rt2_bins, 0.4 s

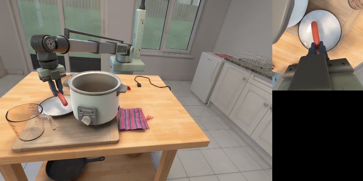R 900 -490 979, 7 12 -99, 52 -85 -6, 16. Camera 1543 -333 1343, -83 29 -48, 27 96 11

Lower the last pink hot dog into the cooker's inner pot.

0 123 113 204 123 132 131 216
